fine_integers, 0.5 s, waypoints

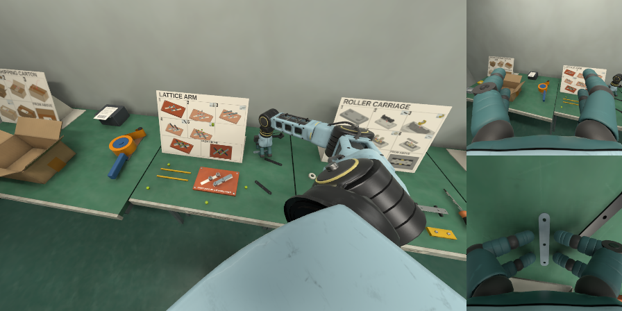R 433 -496 -5, 0 1 -100, -86 52 1, 24, tips 19 -20 109, 19 20 109, -19 20 109, -19 -20 109. L 377 375 540, 84 -55 -7, -55 -84 -1, 112, tips 19 66 131, 19 -66 131, -19 -66 131, -19 66 131. Base. Head -38 51. Camera 112 -48 628, 49 -39 -78, -62 -78 0
43329,-49554,-528,-15433,27363,108,2378,1858,-2016,10897,1857,1981,10885,-1857,1985,10891,-1857,-2037,10921,37687,37450,54012,19679,-5986,18385,11170,1857,6611,13103,1857,-6616,13100,-1857,-6616,13100,-1857,6615,13100,0,0,0,-6702,8924

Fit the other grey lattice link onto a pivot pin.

43289,-49575,-782,-15434,27359,55,1402,1858,-1509,10889,1857,1484,10885,-1857,1487,10891,-1857,-1530,10898,37665,37457,54017,19667,-5986,18400,11170,1857,6612,13103,1857,-6616,13100,-1857,-6616,13100,-1857,6616,13100,-2,1,1,-6694,8926
